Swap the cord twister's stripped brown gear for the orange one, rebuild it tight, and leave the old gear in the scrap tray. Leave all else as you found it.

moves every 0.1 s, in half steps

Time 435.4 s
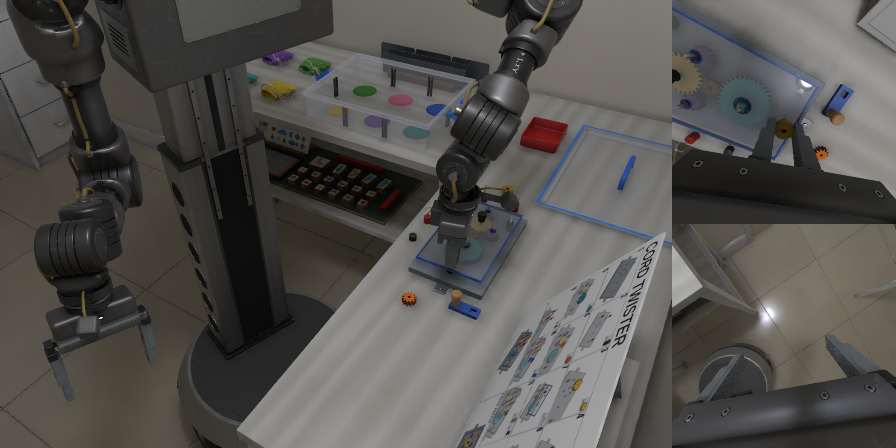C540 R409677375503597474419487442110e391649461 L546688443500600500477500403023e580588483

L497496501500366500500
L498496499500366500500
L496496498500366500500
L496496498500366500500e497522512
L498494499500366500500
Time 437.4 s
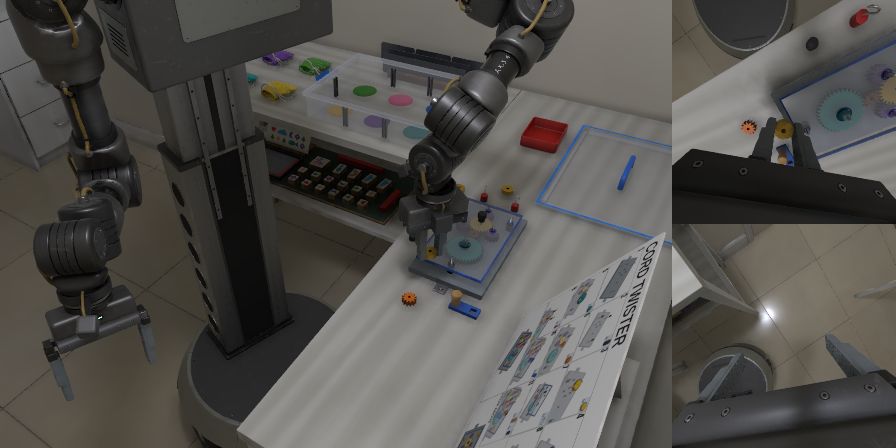C540 R409677375504597474419487442110e390649461 L535684443500600500596500528023e576591479

L422530498500616500500
L426542498500610500500
L444554499500586500500
L461558498500558500500
L482542501500530500500
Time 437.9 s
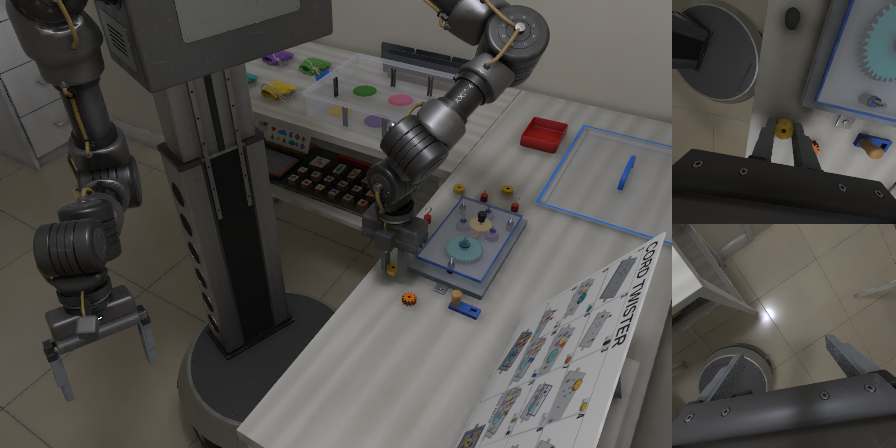C540 R409677375504597474419488442110e390649461 L518695443500600500582500443023e565597470

L494522499
hold
L500500500
hold
hold
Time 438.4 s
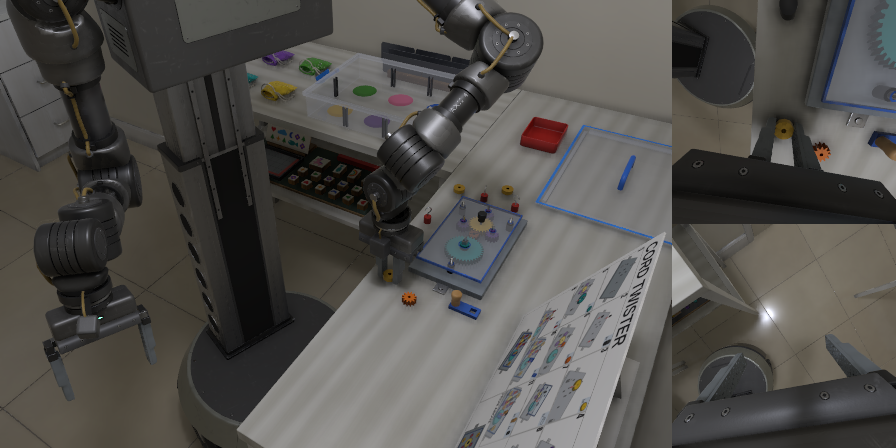C540 R409677375504597474419487442110e391649461 L517698443500600500579500439023e564599470

L500500500500500500514
hold
hold
hold
hold
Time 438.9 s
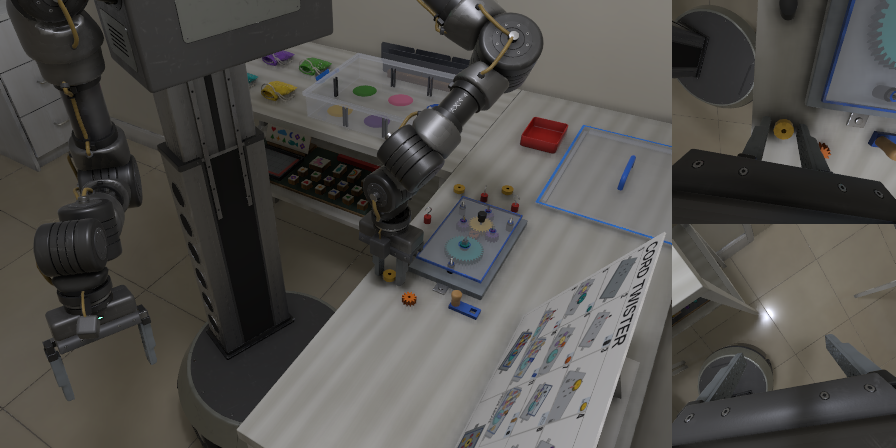C540 R409677375504597474419487442110e391649461 L517698443500600500579500439037e564599470

hold
L502484501
L505456504500504500500
L524440515500520500495
L554442535500548500500
L579456553500570500500
